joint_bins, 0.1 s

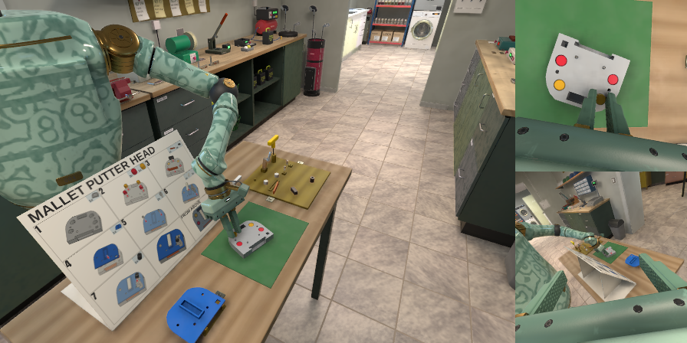R joints 4 59 27 120 -77 92 -64, 347 -283 432, 23 94 -26, 95 -28 -14, 110. L joints 47 55 -76 103 -162 74 45, 450 304 31, 35 6 -94, 15 -99 0, 15. Torso joints 447. Base. Camera 939 -11 622, -64 53 -56, 65 76 -1

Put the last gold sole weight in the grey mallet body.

128 128 128 128 128 128 128 255 128 128 128 128 128 128 128 59 128 128 128 128
